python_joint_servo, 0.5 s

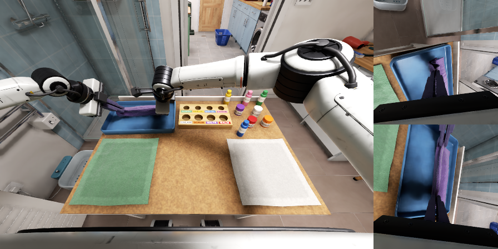R joints 97 -2 -109 73 -106 54 -10, 587 122 67, 48 24 -85, 87 2 50, 4. L joints 92 65 -101 99 -98 49 -55, 581 312 67, 49 -21 -85, 87 2 50, 4. Torso joints 287. Base. Head 0 50. Camera 147 0 472, 64 0 -76, 0 -100 0
right.servo_j([1.693, -0.039, -1.894, 1.274, -1.844, 0.943, -0.169])
right.gripper.move(0.004)
left.servo_j([1.610, 1.140, -1.763, 1.732, -1.714, 0.862, -0.954])
left.gripper.move(0.004)
torso.move(0.287)
base.move(0.000, 0.000, 0.000)
head.move(-0.002, 0.871)

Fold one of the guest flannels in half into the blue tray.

right.servo_j([1.686, -0.026, -1.931, 1.398, -1.940, 0.949, -0.019])
right.gripper.move(0.000)
left.servo_j([1.568, 1.214, -1.783, 1.846, -1.810, 0.815, -0.879])
left.gripper.move(0.000)
